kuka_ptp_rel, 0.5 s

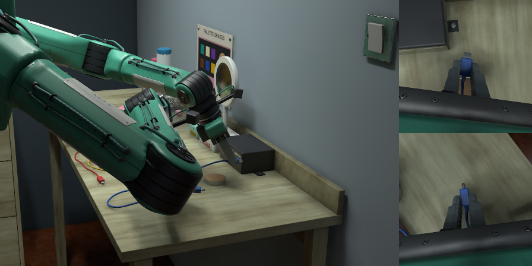R joints 50 46 -74 127 30 -102 103, 499 -226 58, 43 -26 -86, -53 -85 -1, 13. L joints 70 5 -86 78 46 -72 56, 671 -115 64, 45 -15 -88, -36 -93 -2, 17. Torso joints 626. Base. Camera -62 -1341 578, 44 85 -30, 89 -46 2

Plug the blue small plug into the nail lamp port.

R: PTP_REL {A1 1.19, A2 -8.77, A3 -7.69, A4 7.73, A5 -3.87, A6 -3.27, A7 -4.61}
R: GRIP(0.0)
L: PTP_REL {A1 -1.90, A2 12.11, A3 0.66, A4 7.93, A5 -2.67, A6 -0.38, A7 5.57}
L: GRIP(0.0)
